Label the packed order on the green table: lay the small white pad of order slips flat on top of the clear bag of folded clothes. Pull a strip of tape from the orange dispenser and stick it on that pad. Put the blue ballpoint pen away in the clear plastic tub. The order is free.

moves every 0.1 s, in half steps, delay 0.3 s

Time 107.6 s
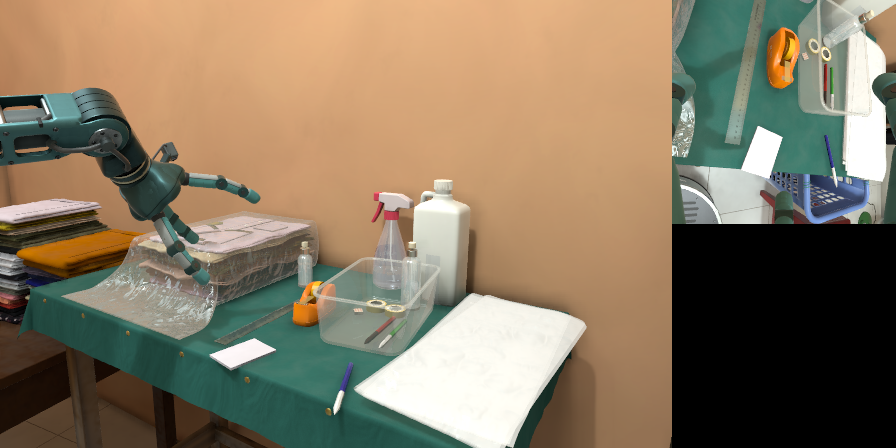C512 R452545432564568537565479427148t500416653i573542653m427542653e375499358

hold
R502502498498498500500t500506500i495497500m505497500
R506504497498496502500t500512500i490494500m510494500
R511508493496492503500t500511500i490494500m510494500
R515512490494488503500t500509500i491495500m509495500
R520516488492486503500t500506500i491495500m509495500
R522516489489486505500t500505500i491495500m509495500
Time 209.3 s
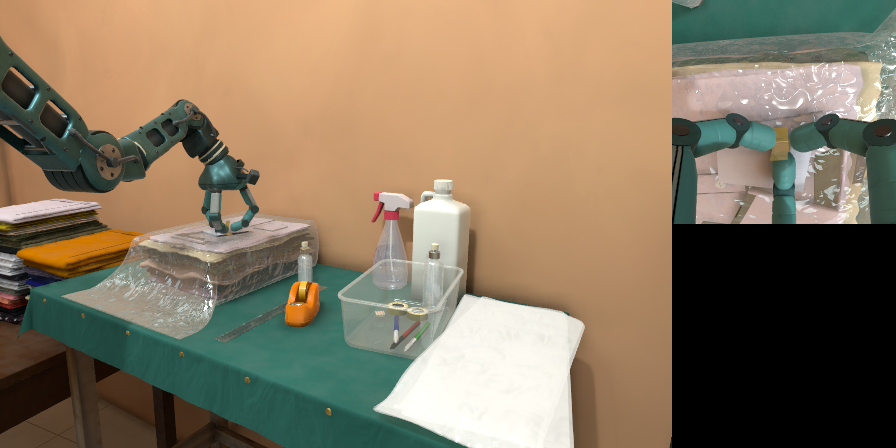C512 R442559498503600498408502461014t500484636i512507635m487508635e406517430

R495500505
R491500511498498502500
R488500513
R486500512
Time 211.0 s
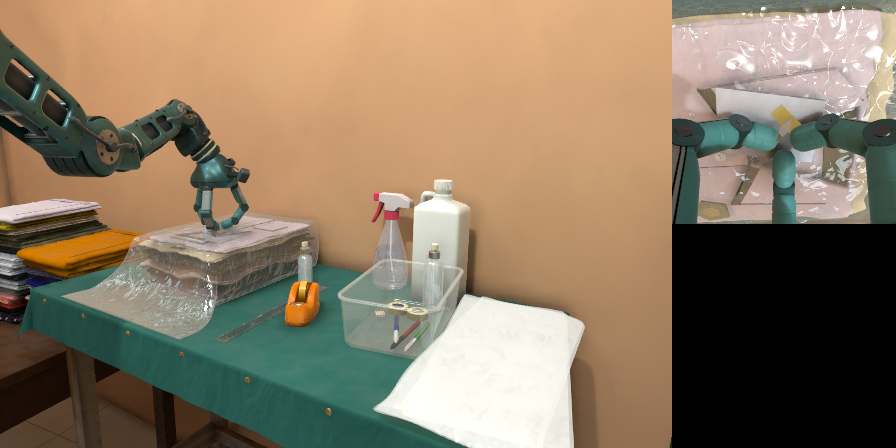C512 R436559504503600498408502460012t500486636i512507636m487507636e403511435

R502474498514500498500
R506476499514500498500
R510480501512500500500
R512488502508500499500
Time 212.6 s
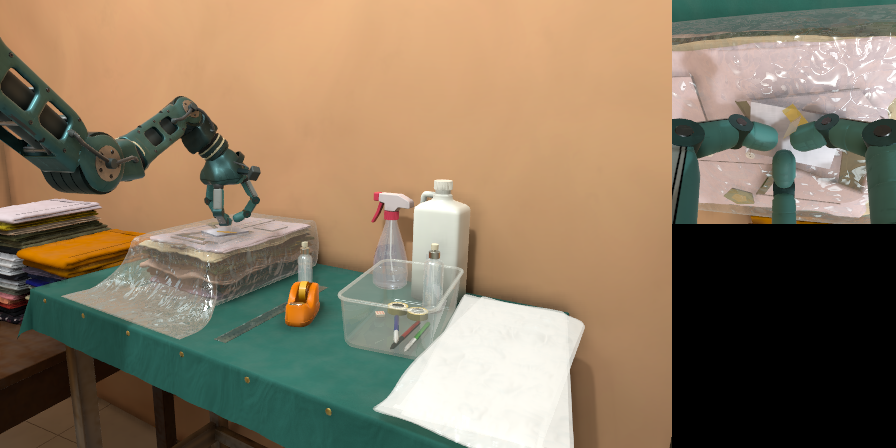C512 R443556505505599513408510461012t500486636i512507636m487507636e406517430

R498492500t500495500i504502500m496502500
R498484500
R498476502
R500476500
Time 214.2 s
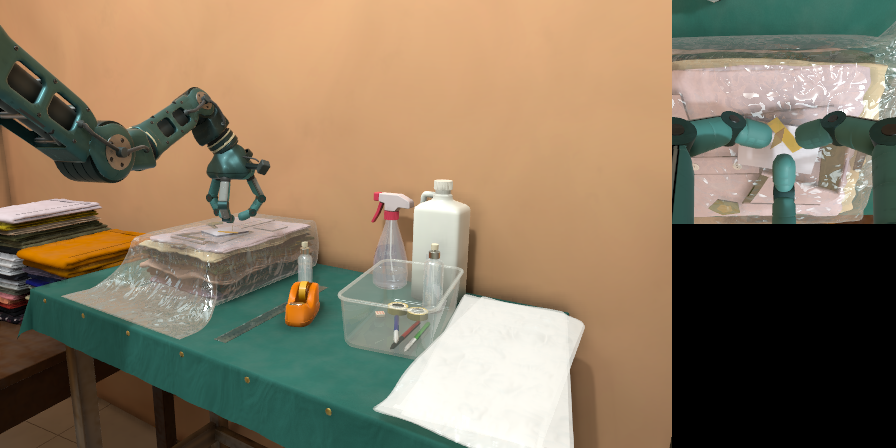C512 R445554500499600500410500456021t500481636i516509636m484509636e409513432

R500506500
R500504500
R500502500
hold
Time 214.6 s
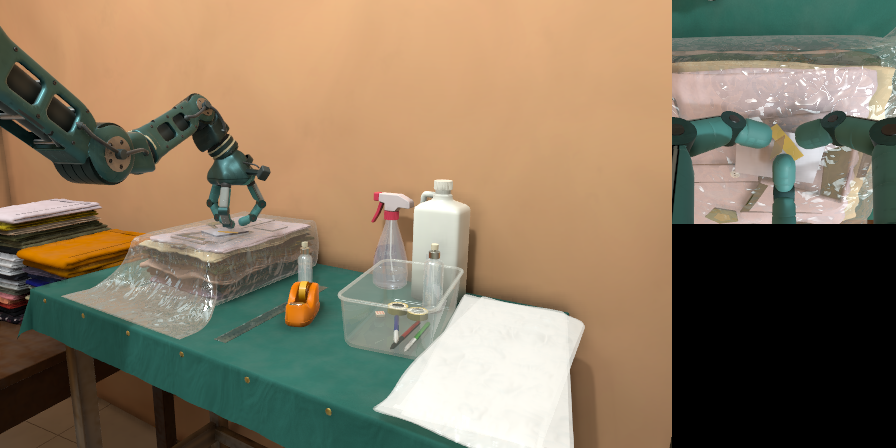C512 R445557500499600500410500456021t500481636i516509636m484509636e409514431

hold
Rt500505500i496498500m504498500
hold
Rt500505500i496498500m504498500
Rt500504500i496498500m504498500
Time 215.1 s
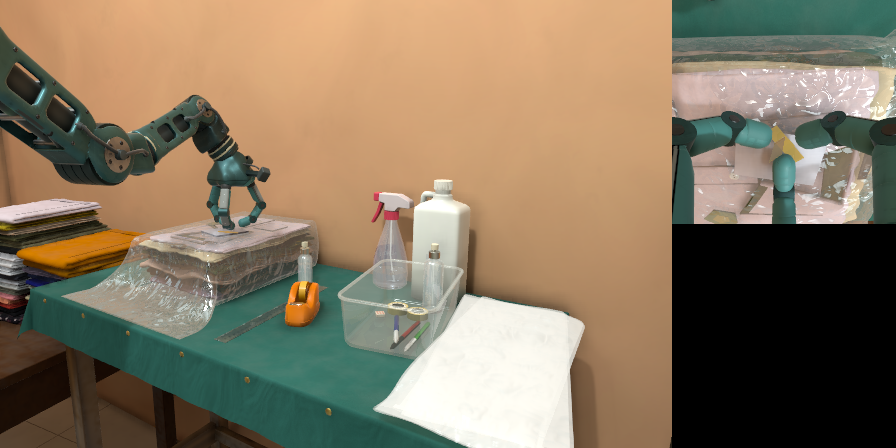C512 R445557500500600500410500456021t500481636i516509636m484509636e409514431

Rt500504500i496498500m504498500
Rt500504500i496498500m504498500
Rt500504500i496498500m504498500
Rt500505500i496498500m504498500
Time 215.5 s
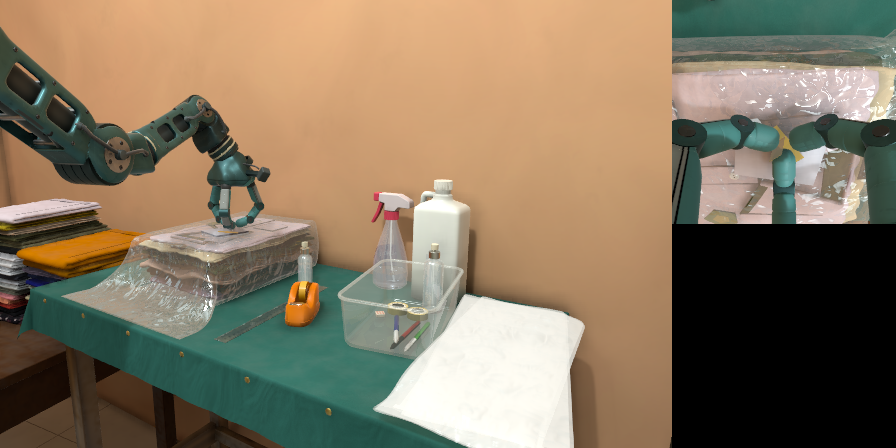C512 R445557500500600500410500456009t500487636i511507636m489507636e409514431

Rt500505500i496498500m504498500
Rt500501499i499499499m502499499
Rt500501498i498499498m503498497
Ri498499497
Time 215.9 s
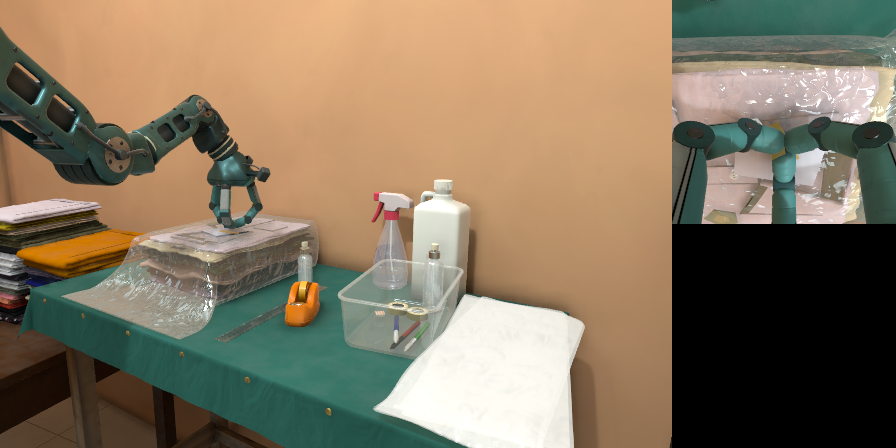C512 R445557500500600500410500456001t500492637i507504637m492505637e409514431

hold
hold
R500498500
R500496500500496500500
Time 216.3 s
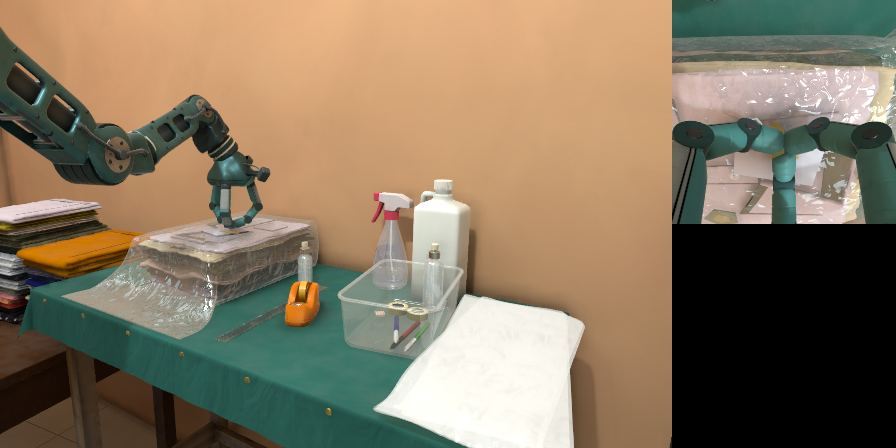C512 R445557500500600500410500456000t500491637i507504636m492504637e409514431

R498496502500488500500
R496496503500480500500
R495498505500472500500
R495498507500466500500
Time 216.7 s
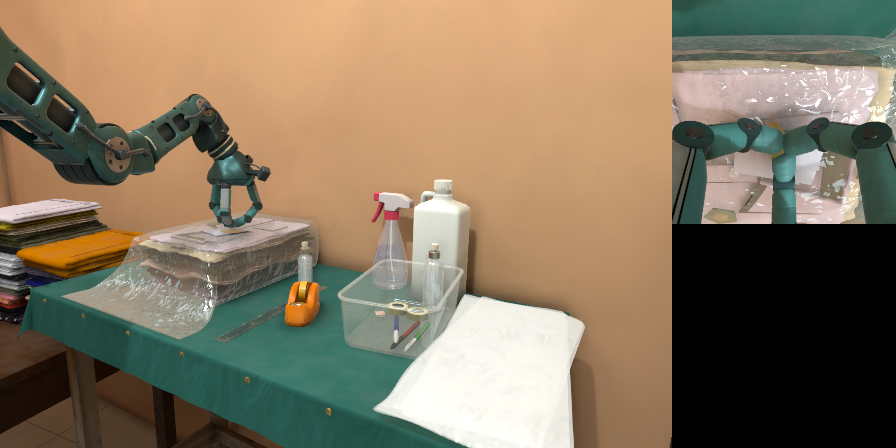C512 R445557500500600500411500455000t500491637i507504636m492504637e409514431

R493500507500464500500
R493500507500464500500
R493502505500466500500
R495502505500470500500
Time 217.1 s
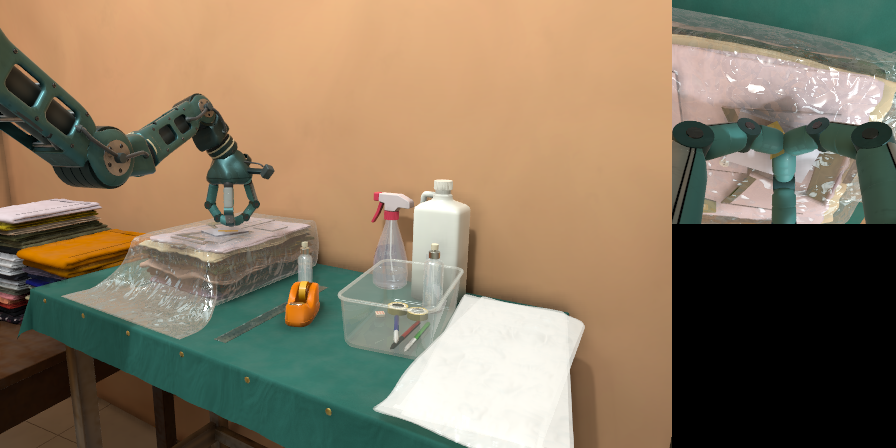C512 R444556502500600500422500437000t500491637i507504636m492504637e409515430

R496504503500478500500
R498504504502484500500
hold
hold
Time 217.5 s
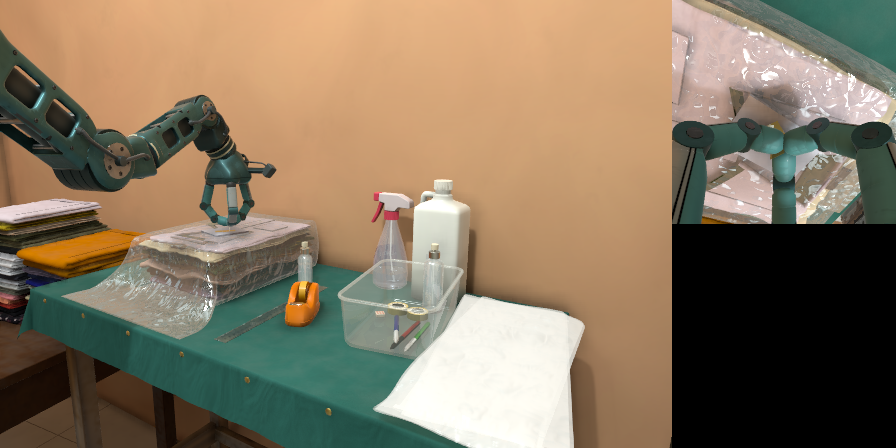C512 R443557503500600500438500421000t500491637i507504636m492504637e410516429

hold
Rt500501500i499499500m501499499
Rt500501500i499500500m501500500
Rt500499500i501501500m499501500
Rt500498500m498501500
Rt500497500i502501500m498501500
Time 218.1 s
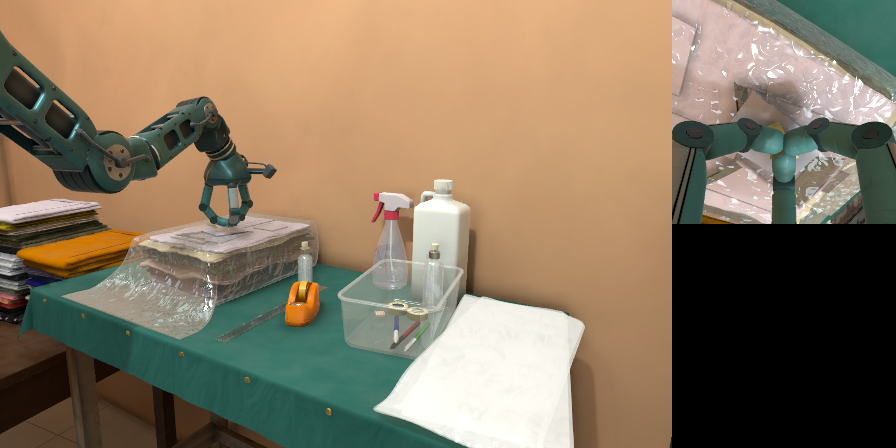C512 R442557503500600501442500418000t500491637i507504636m492504637e410517429

Rt500496500i503502500m497502500
Rt500492500i506504500m494503500
Rt500491500
Rt500493500
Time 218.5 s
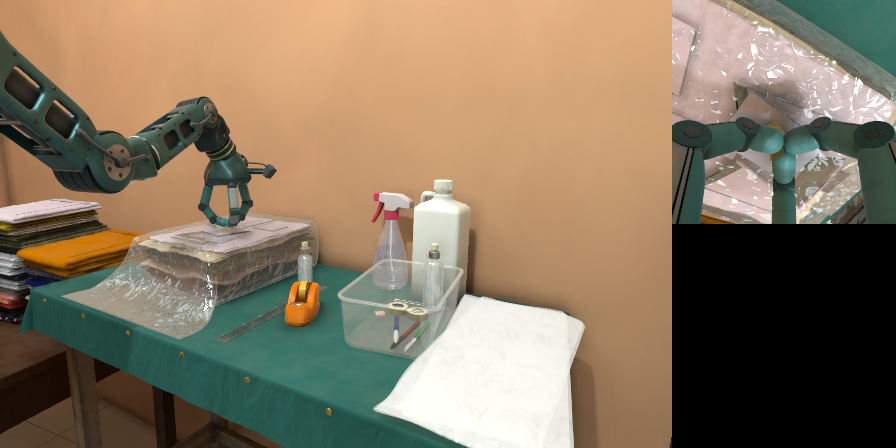C512 R443557503500600501442500418004t500490636i508505636m491505637e410517429

Rt500496500i502501501
hold
Rt500500501
Rt500501500
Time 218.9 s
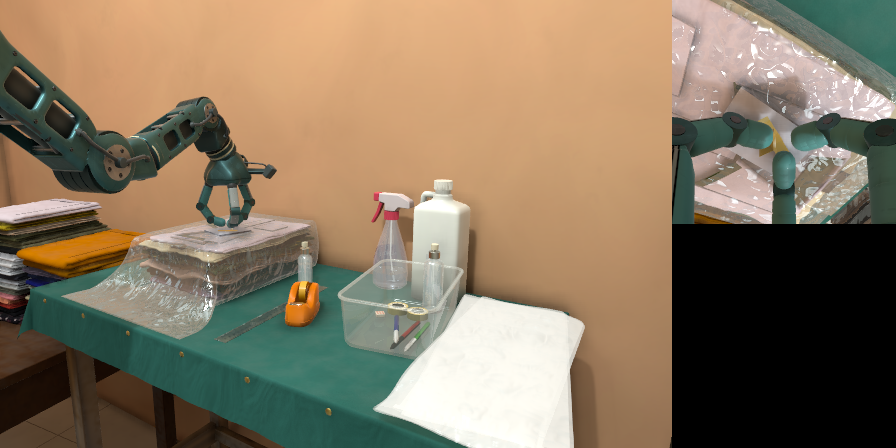C512 R443557503500600501442500418018t500481636i514508636m485508637e410517429

Rt500502500
Rt500502500
Rt500502500
Rt500502500
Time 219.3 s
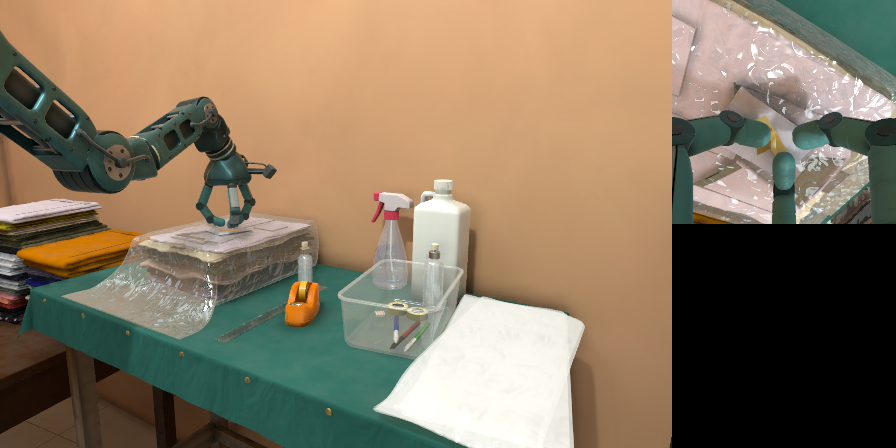C512 R443557503500600501442500418020t500480637i514508637m485509637e410517429

hold
hold
hold
hold
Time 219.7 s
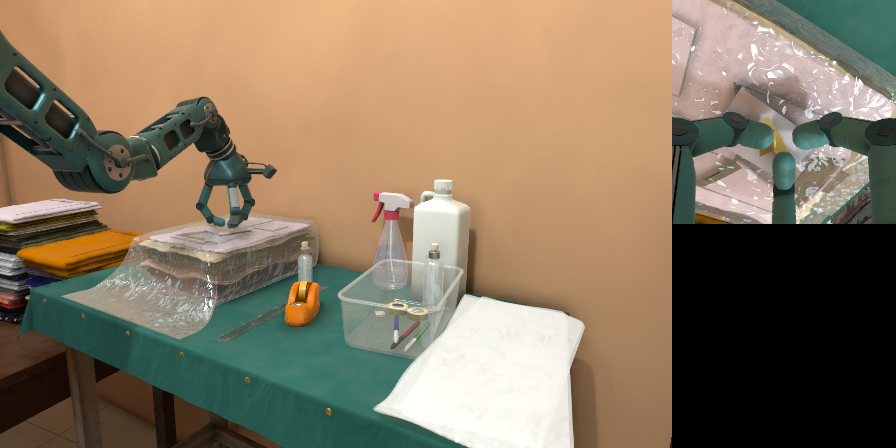C512 R443557503500600501442500418018t500482636i514508637m485509637e410517429

R500498500
R502498500
R504496501
R506498503
R506500503
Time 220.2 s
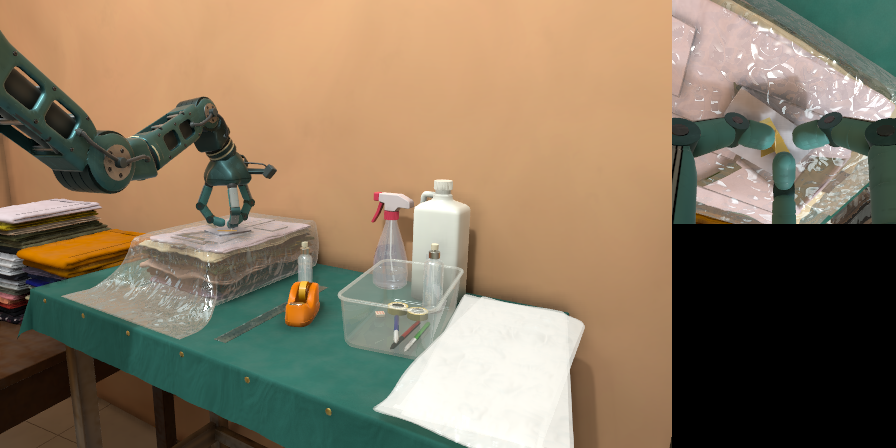C512 R442557503500600501442500418017t500483636i514508637m485509637e410517429

hold
hold
hold
R500500500
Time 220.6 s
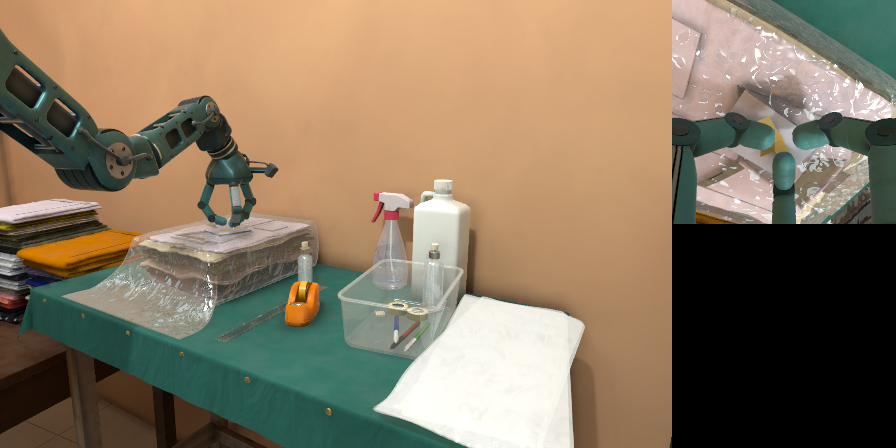C512 R443557504500600501442501418017t500483636i514508637m485509637e411516429

R502502500
R504502501
R506504501
R506502503
R506502503
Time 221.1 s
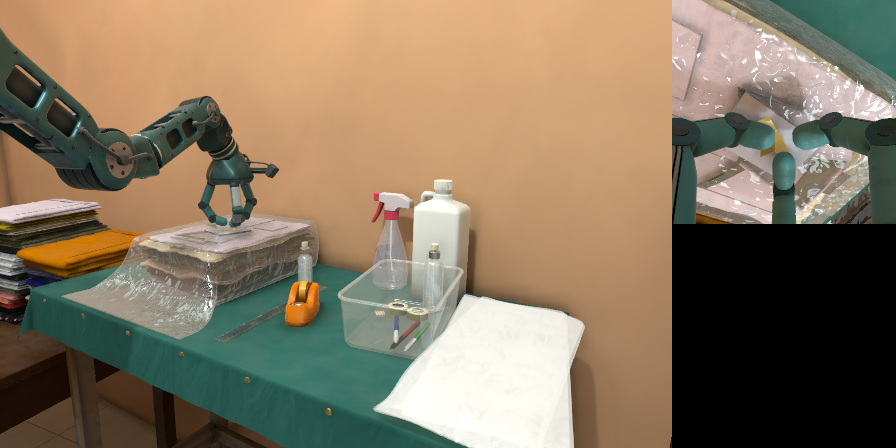C512 R444557504500600501442500418017t500483636i514508637m485509637e411516429

R506504503
R506504503
R504504502
R504502501
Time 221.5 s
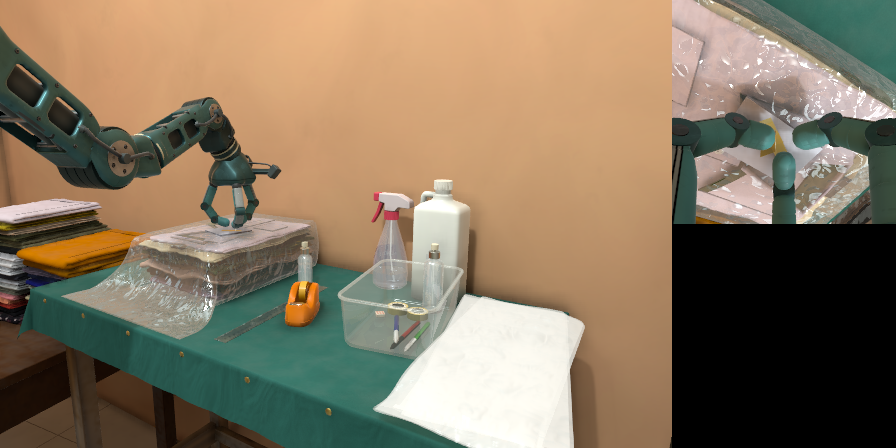C512 R445557504500600501442500418017t500483636i514508637m485509637e412515429

R502502500
hold
hold
hold
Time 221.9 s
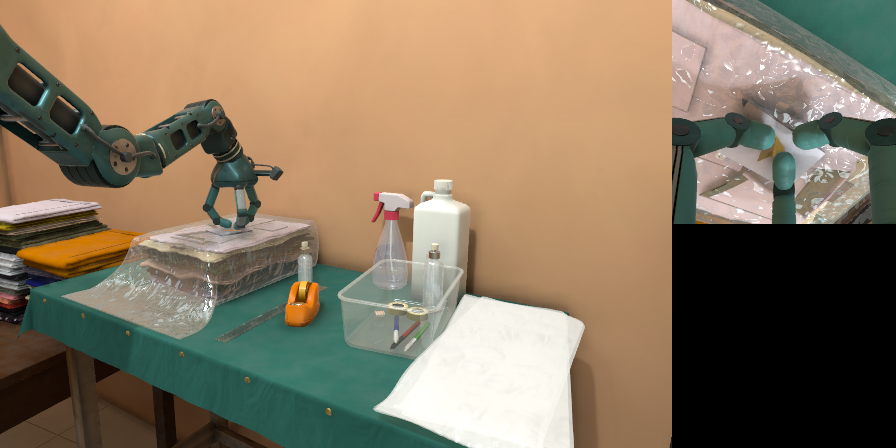C512 R446558504500600501442500418017t500483636i514508637m485509637e412515430

R502494500
R502488500
R502482500
R500478500
R500476500
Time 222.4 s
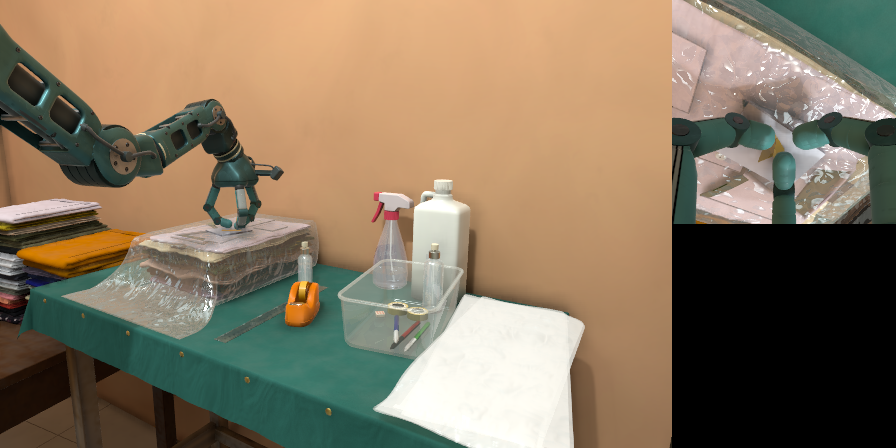C512 R446558505500600501442500418017t500483636i514508637m485509637e412514430

R500478500
R500486500
hold
R500498500498500500500
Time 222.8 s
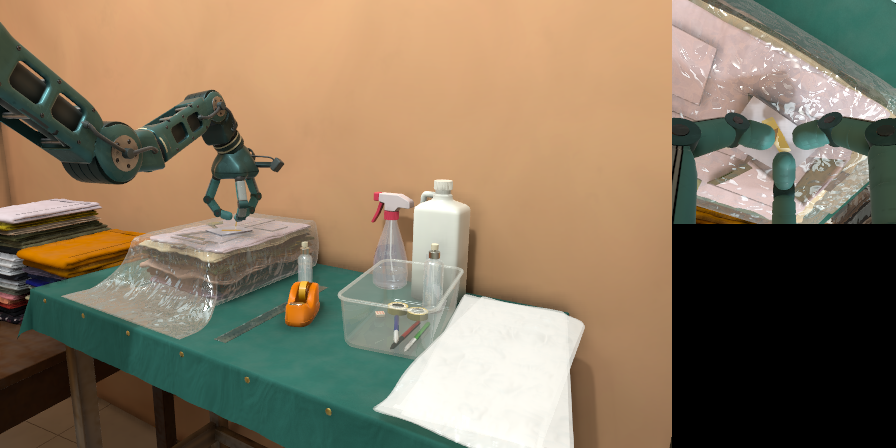C512 R446553505500600501442501418017t500483636i514508637m485509637e413513430

hold
R500500500
Rt500502500i497498500m503498500
R494500501502504496500t500505500i495497500m505497500
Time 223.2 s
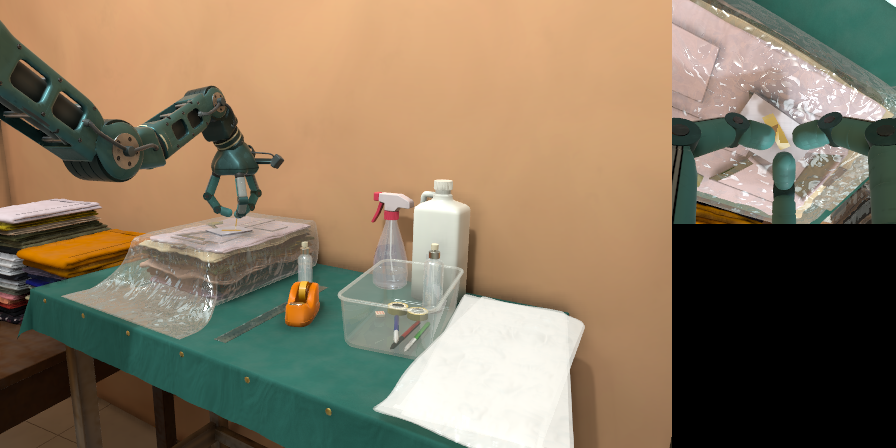C512 R446552505500600500442500418017t500483636i514508637m485509637e413513431

R488500500505508491500
R484500502506510489500t500504500i495497499m505497499
R484500502504512488500t500504500i495497499m505497499
R486498502504512486500t500504500i496497500m505497500
R486498500504510488500t500504500i496498500m504498500
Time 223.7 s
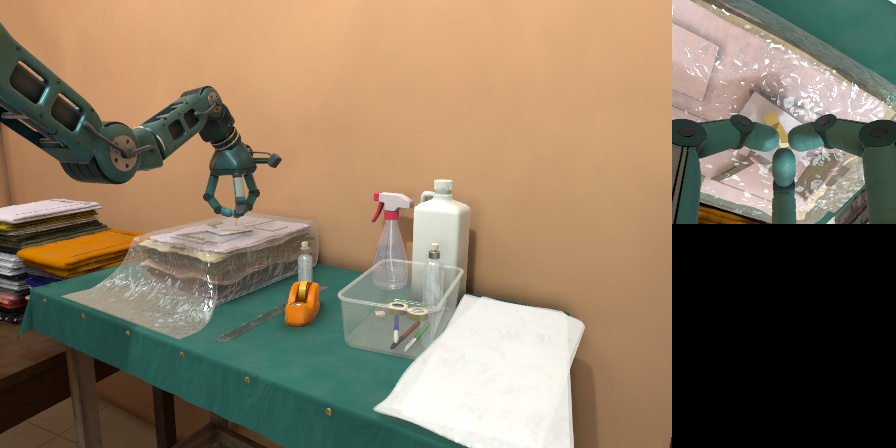C512 R445552505503600502440503420009t500487636i510506637m489506637e411514431

R490498501503506492500t500505500m504498500
Rt500502498i497498497m504498497
Rt500503497i495497496m505497496
Rt500503497m505497496
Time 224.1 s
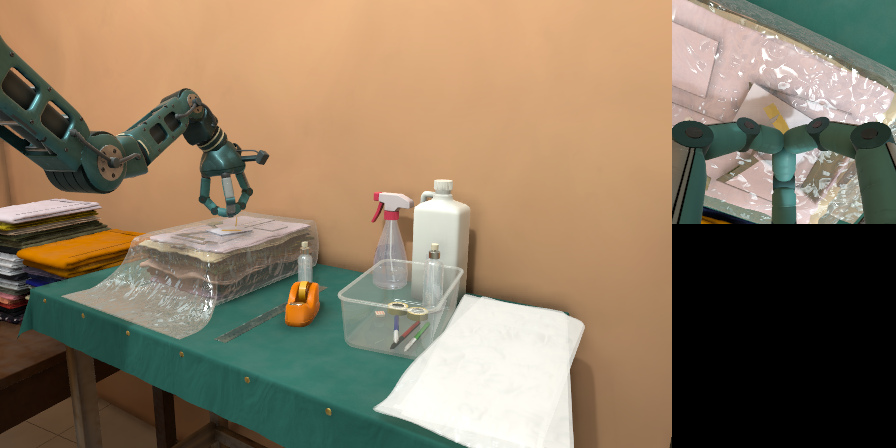C512 R442552505511599504435511425000t500491637i507504638m493504638e406517430

Ri495497497
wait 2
R508500501498500504500
R518500500497498506500
R524502503497498508500
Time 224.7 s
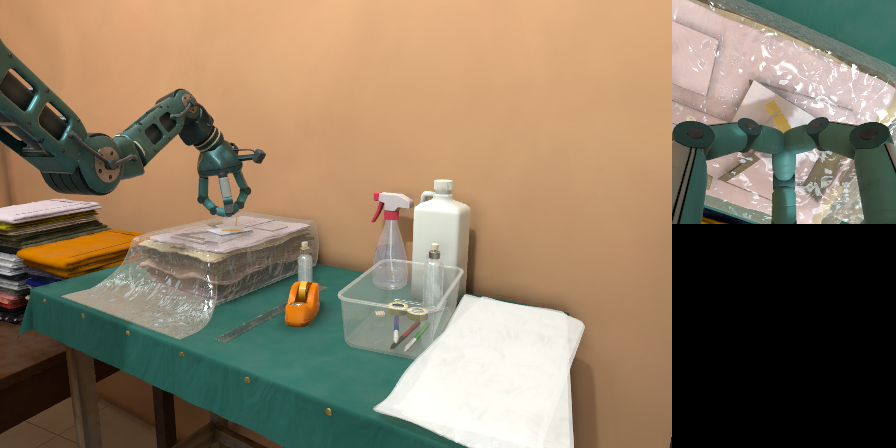C512 R442552505513599504434512426000t500491637i507504637m493504638e405517429

R524506505497498510500
R515508506497500508500
R510506503499500506500
R502506500
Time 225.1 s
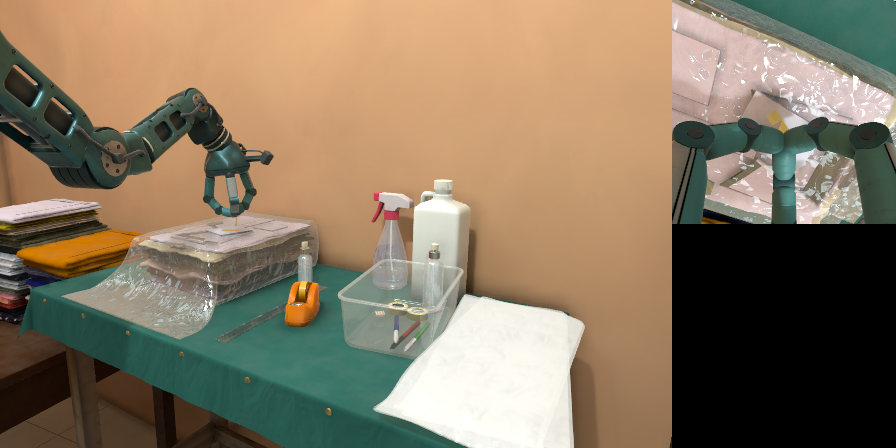C512 R445552506509600503434508425000t500491637i507504637m493504638e408515431

R502504500t500504498
R500506500
R502508500
R504506502
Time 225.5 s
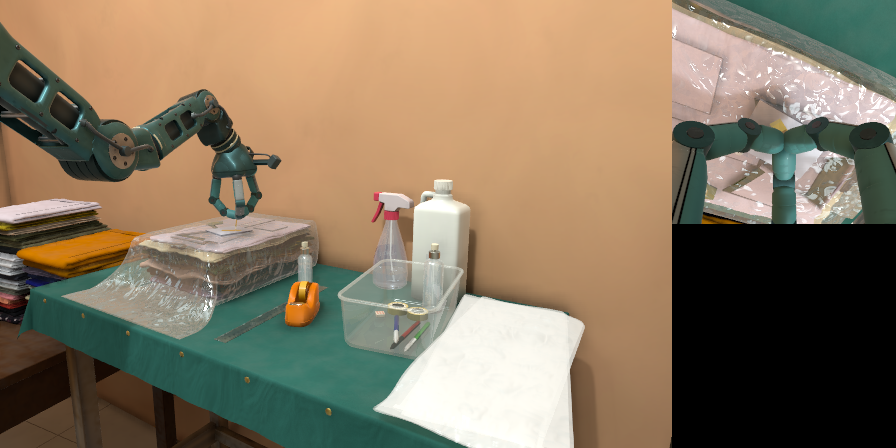C512 R447553506505600502434505425000t500492637i507504637m493504638e411513432

R506506503i496498497
R506506503
R506506501m504498497
R506506501
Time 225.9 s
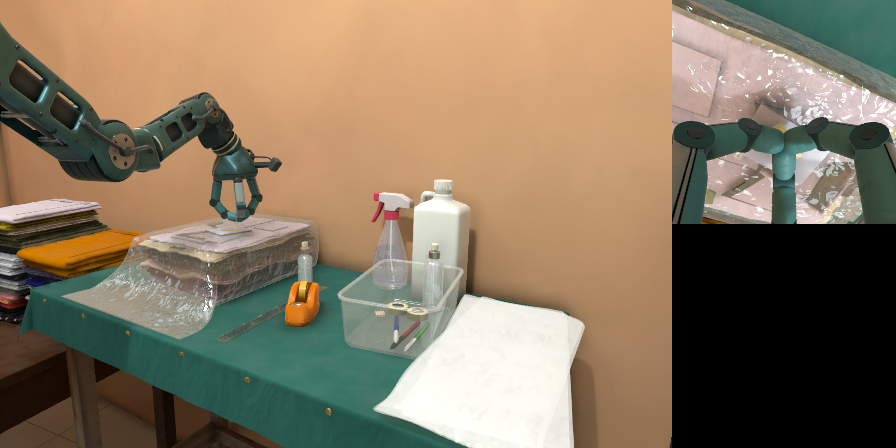C512 R447555507505600502434505425000t500492637i507504637m493504638e411513432

R506506501
hold
hold
hold
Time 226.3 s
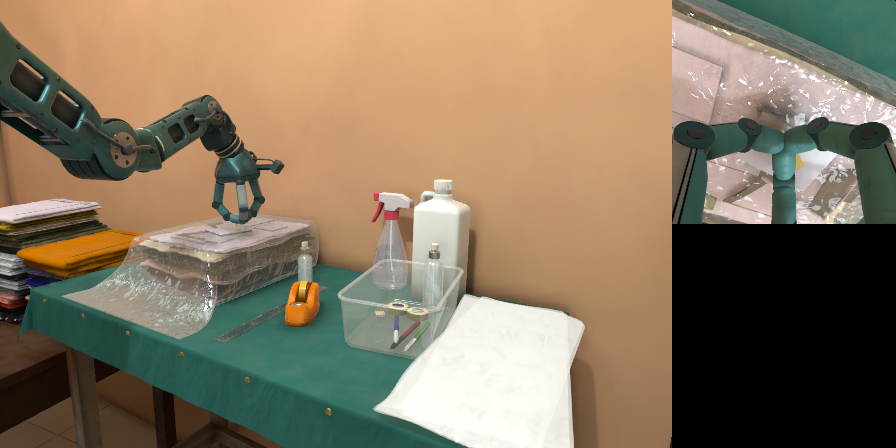C512 R449556507505600502434505425000t500492637i507504637m493504638e411512432

R498498502
R496498501
R494498499
R494500499
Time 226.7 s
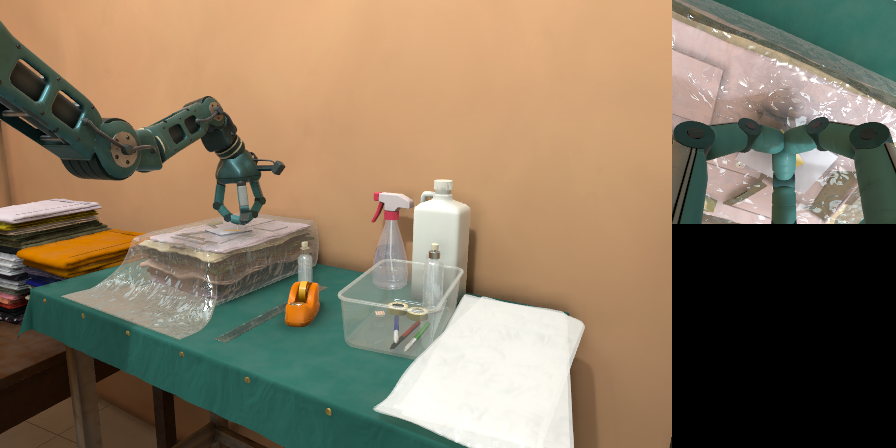C512 R449556507505600502434505425000t500492637i507504637m493504638e412512432

R496502499
R500504500
R502504500
R504502501i495497497m505497497
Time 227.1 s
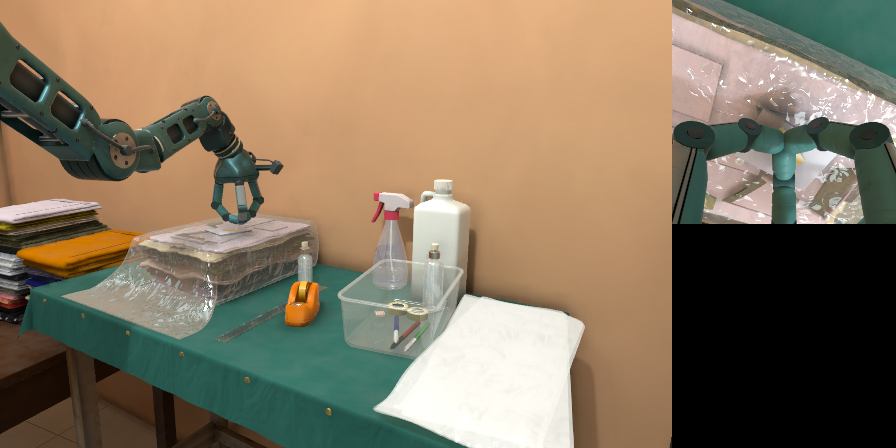C512 R448556507505600502434505425000t500492637i507504637m493504638e411512432

R504502501
R506504501
R506506503498500502500
R508508503498500504500m504498497
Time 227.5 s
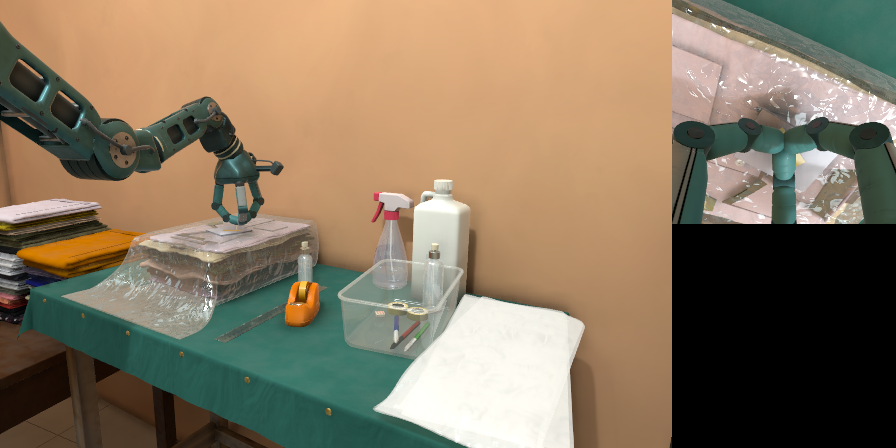C512 R448557507505600502434505425000t500492637i507504638m493504638e411512432

R508510503i496497497
R506510501
R502510500
hold
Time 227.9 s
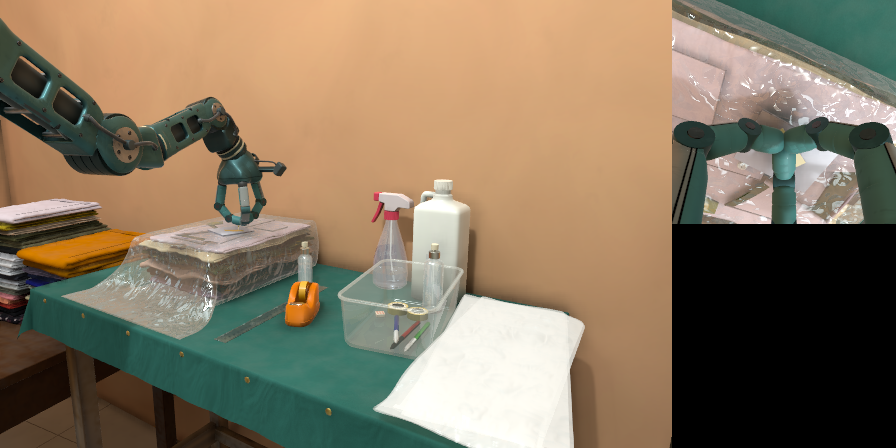C512 R449557508504600501434503425000t500492637i507504638m493504638e412510433

hold
hold
R502502500502500496500
R502502502503500492500i496498497
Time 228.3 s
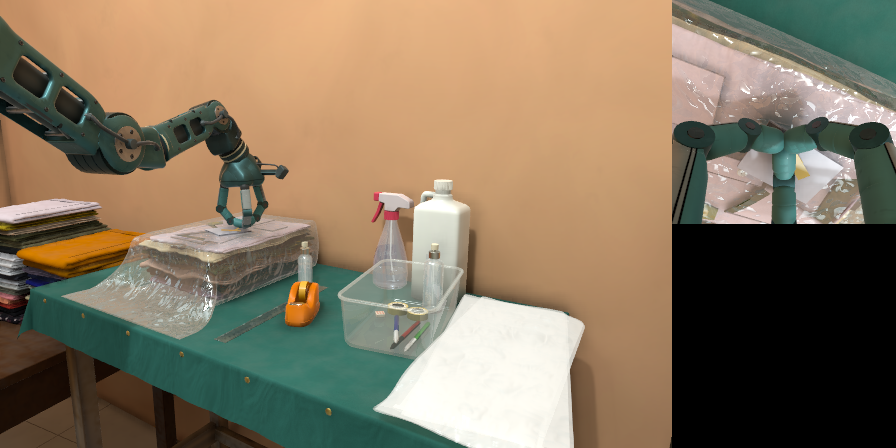C512 R450558508503600501434503425000t500492637i507504638m493504638e413510433

R502504502503500490500
R502504502503500490500
R504506501
R504506502
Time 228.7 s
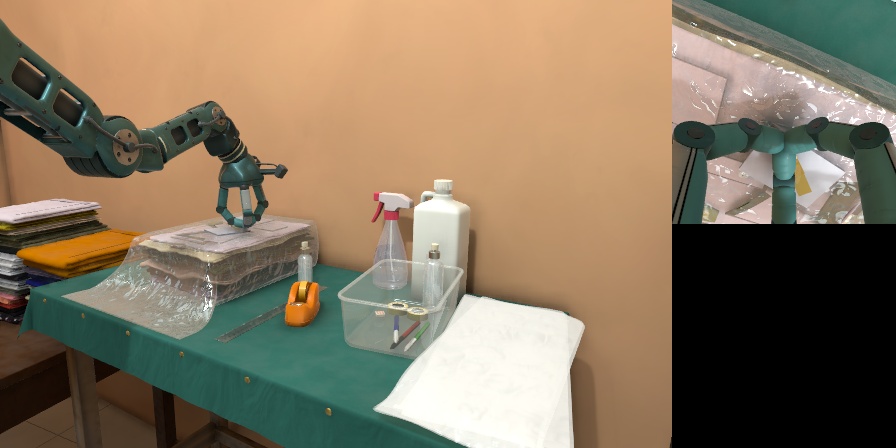C512 R450558508507600502434506425000t500492637i507504638m493504638e412511432

R502506500
R502506500m503498497
R500508500
Ri497498497
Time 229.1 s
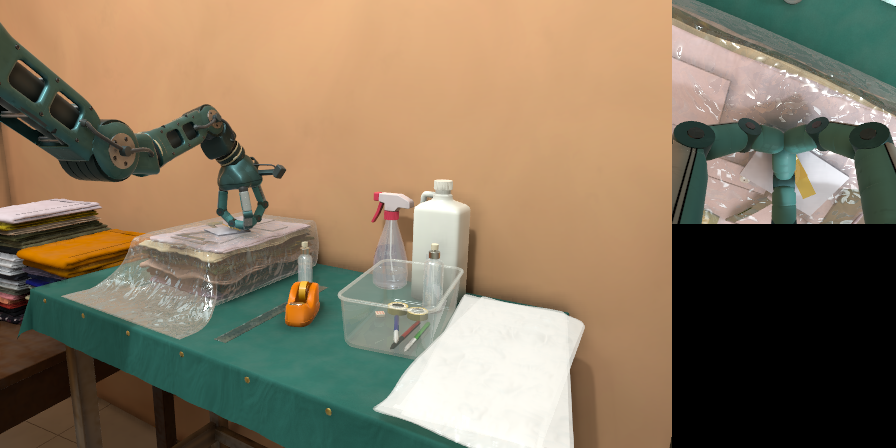C512 R451559508510599504435509425000t500492637i507504637m493504638e411513432

Rm503498497
hold
R500506498
hold
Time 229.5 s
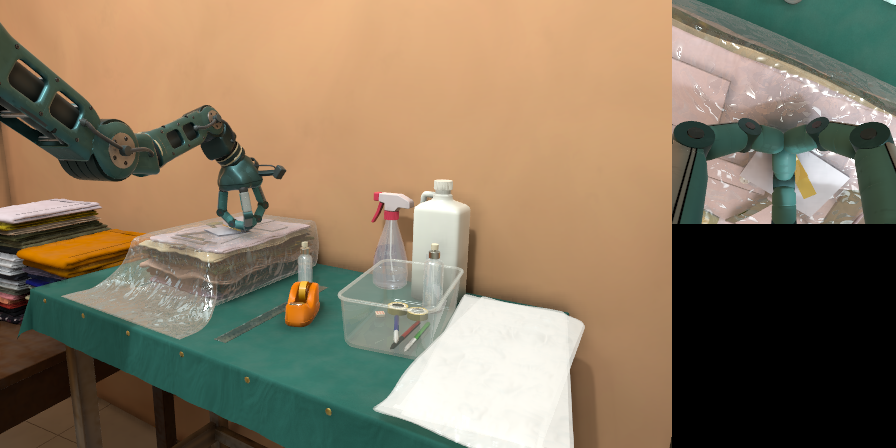C512 R451560508510599504435509425000t500492637i507504637m493504637e411512432

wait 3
R500504500t500502499
R500502500
hold
R500500498
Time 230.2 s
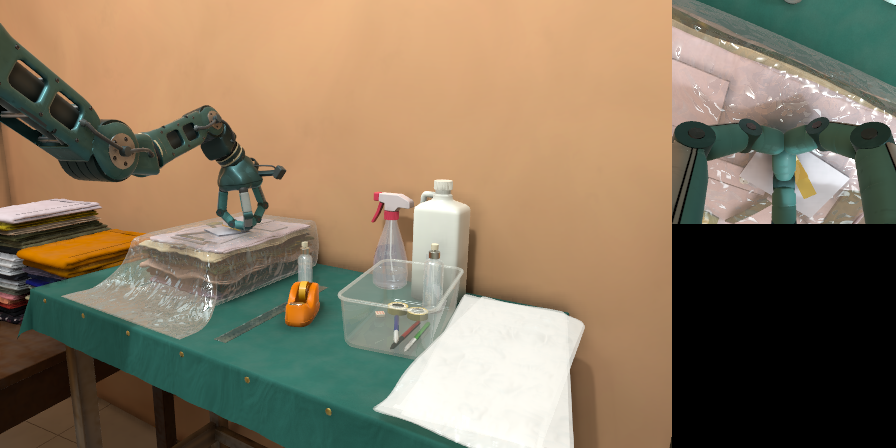C512 R451560508510599504435509425000t500492637i507504637m493504637e411513432

hold
R500500500
R500498500
R500496500
